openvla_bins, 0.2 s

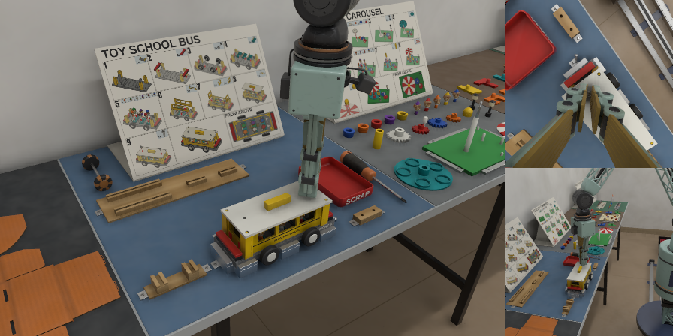R 105 28 834, -2 84 54, -23 52 -82, 7. Base. Camera 579, 2 -84 -54

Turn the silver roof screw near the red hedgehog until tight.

128 128 128 128 128 128 32 128 128 128
